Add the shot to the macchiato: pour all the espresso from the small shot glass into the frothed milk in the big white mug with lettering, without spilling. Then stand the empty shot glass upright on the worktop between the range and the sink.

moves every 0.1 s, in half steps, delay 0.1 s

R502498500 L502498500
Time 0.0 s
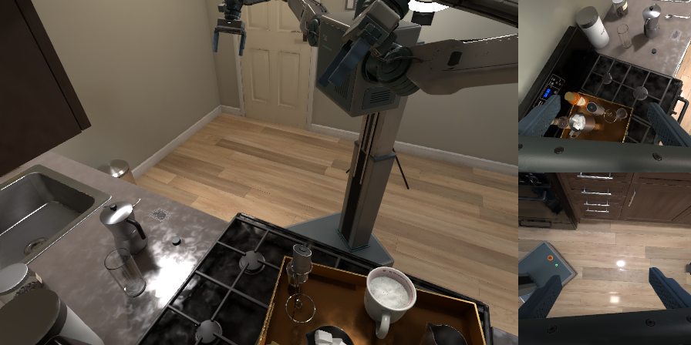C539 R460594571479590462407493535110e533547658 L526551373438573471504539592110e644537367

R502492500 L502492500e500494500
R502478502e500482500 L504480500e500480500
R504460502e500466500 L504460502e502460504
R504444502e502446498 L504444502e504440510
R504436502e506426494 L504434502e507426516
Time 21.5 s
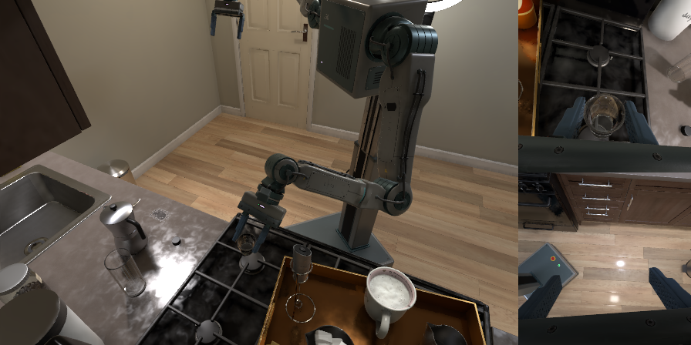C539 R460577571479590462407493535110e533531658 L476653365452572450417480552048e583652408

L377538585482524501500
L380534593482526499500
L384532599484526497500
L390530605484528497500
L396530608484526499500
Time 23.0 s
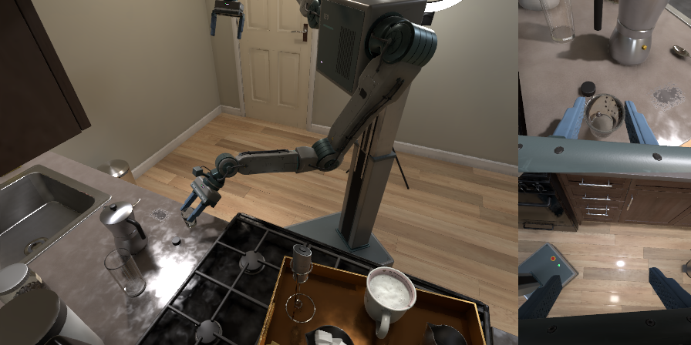C539 R460577571479590462407493535110e533531658 L428676412434560455444500583048e553652458

hold
hold
hold
hold
L502496498
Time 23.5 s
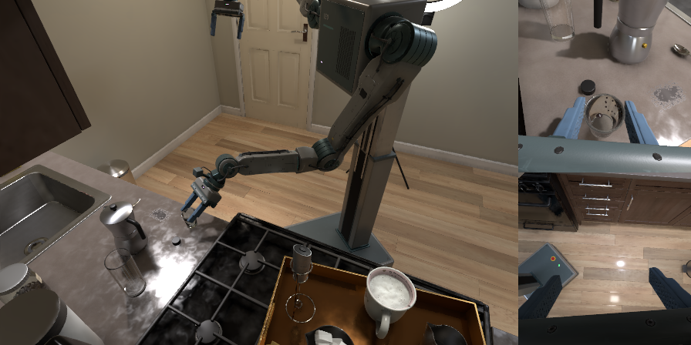C539 R460577571479590462407494535110e533531658 L429676412434560455444500583048e553652458

L502496496
L502496494
hold
hold
hold
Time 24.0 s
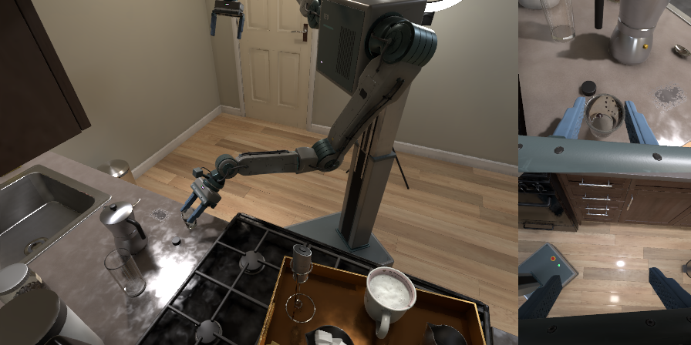C539 R460577571479590462407494535110e533531658 L428676411434560456444500583048e553652458

hold
L504500498
L504504498
L502508498
L502508500
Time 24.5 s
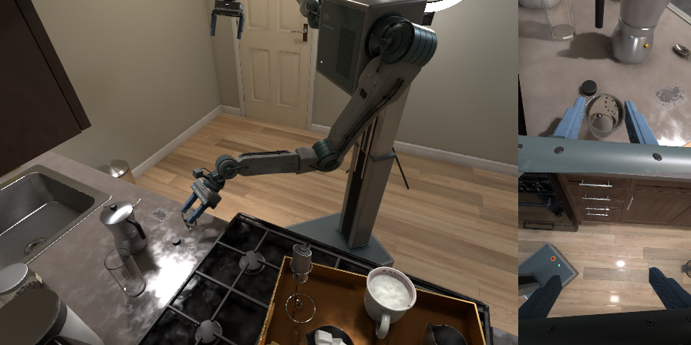C539 R460577571479590462407494535110e533531658 L429677411434560455444500583048e553652457

L502508500
L502508500
L504508500
L504508498
L504510498
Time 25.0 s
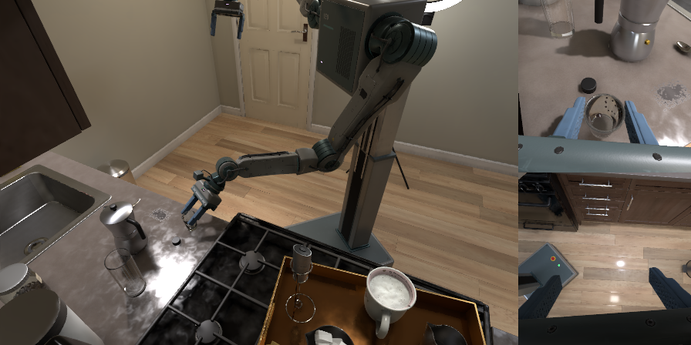C539 R460577571479590462407493535110e533531658 L428679411433560455444500583048e553652457

L502498498
hold
hold
hold
hold
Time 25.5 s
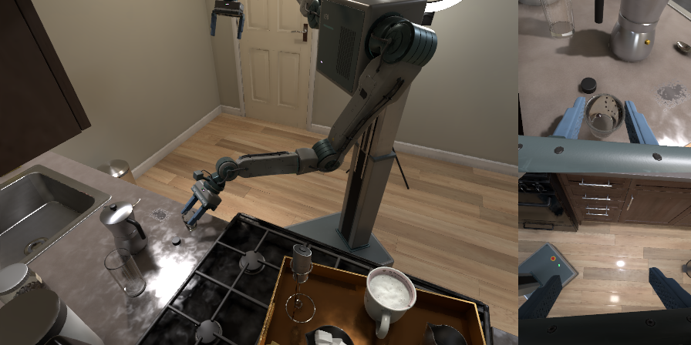C539 R460577571479590462407494535110e533530658 L428679411434560455444500583048e553652457

hold
L504498498500500500527
hold
hold
hold
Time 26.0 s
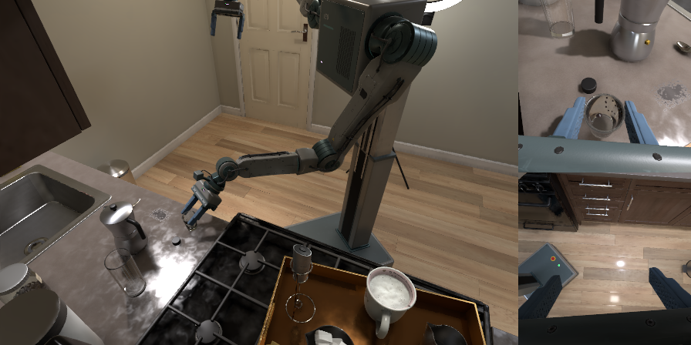C539 R460577571479590462407494535110e533531658 L428679411434560455444500583051e553652457

hold
hold
L504494502500500500535
L512488506
L518480511
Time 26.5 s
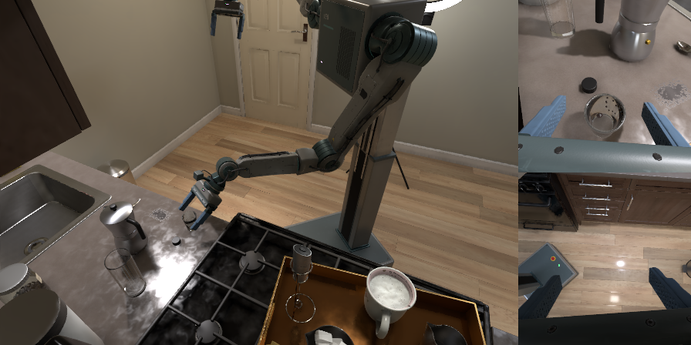C539 R460577571479590462407494535110e533531658 L429678412434560455444500583110e553652458

L518482509
L512486506
hold
hold
hold
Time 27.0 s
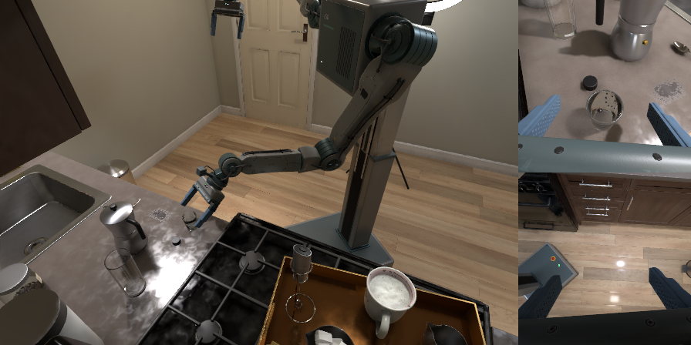C539 R460577571479590462407493535110e533531658 L431676413434560455444500583110e555653460

hold
L506486496
L510468490
L523442477
L537420466
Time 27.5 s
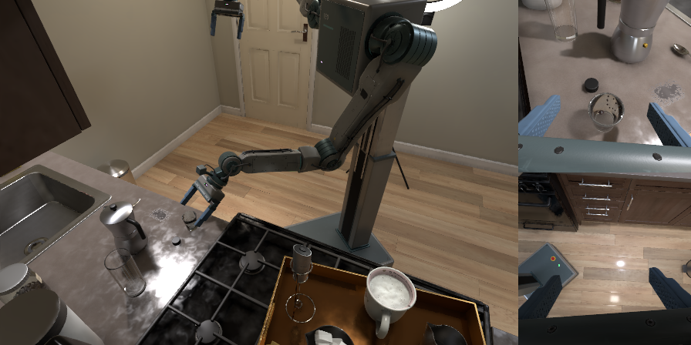C539 R460577571479590462407494535110e533531658 L432673412434560455444500583110e555653459

L552408458
L562404453
L564414455
L560426460
L549446470
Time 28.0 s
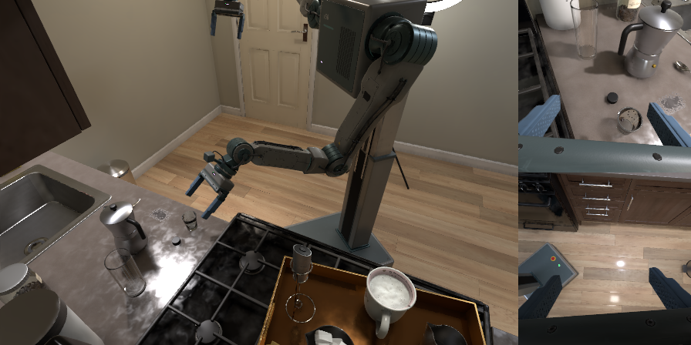C539 R460577571479590462407494535110e533531658 L443655403434560456444500583110e559655454

L533462479
L518480489
hold
hold
hold
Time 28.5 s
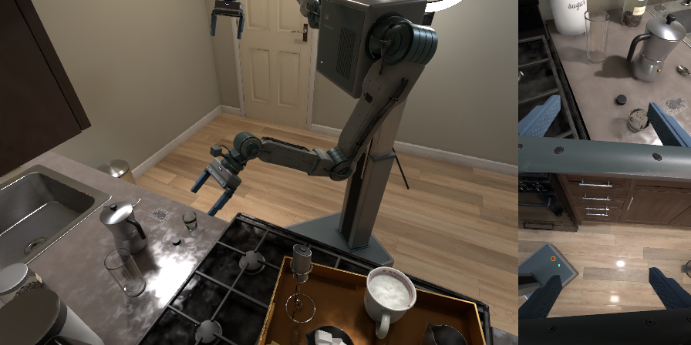C539 R460577571479590462407494535110e533531658 L448649400434560456444500583110e562656449

L504498498
hold
hold
hold
L504500498
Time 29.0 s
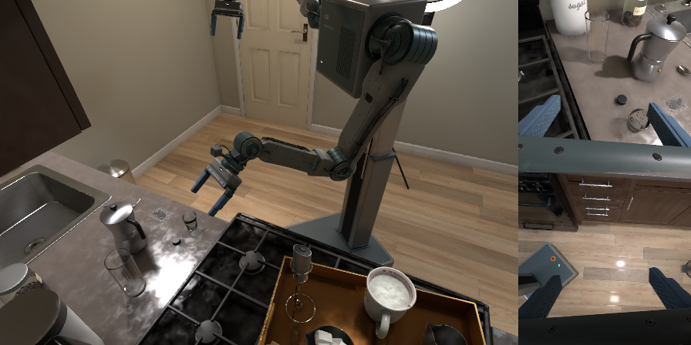C539 R460577571479590462407493535110e533531658 L448649400434560455444500583110e562656449

hold
hold
hold
hold
hold
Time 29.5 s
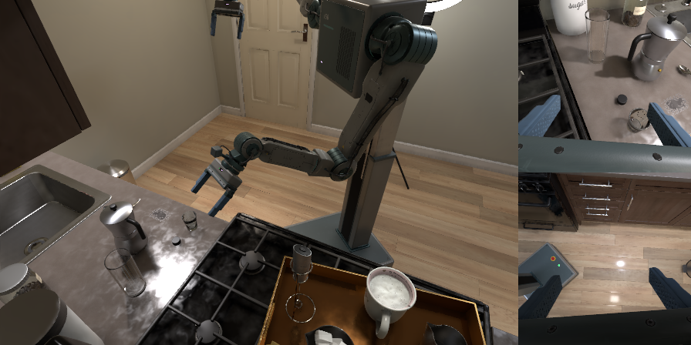C539 R460577571479590462407494535110e533531658 L448649400434560455444500583110e562656449

hold
hold
hold
hold
hold
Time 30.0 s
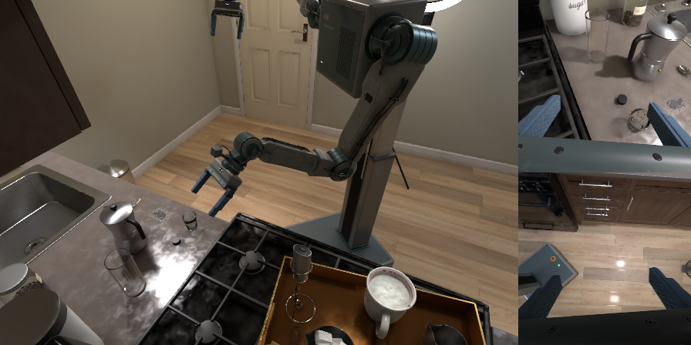C539 R460577571479590462407494535110e533531658 L448649400434560455444500583110e562656449

hold
hold
hold
hold
hold
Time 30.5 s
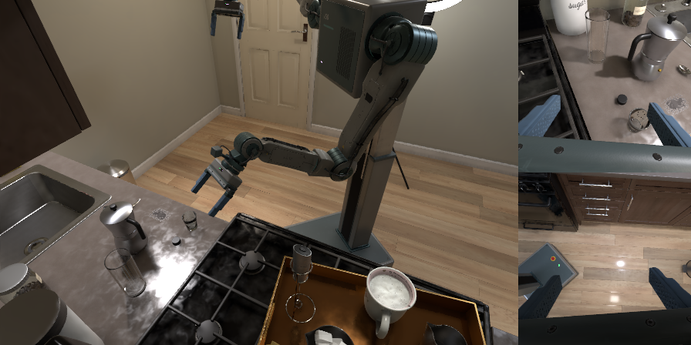C539 R460577571479590462407494535110e533531658 L448649400434560455444500583110e562656449

done
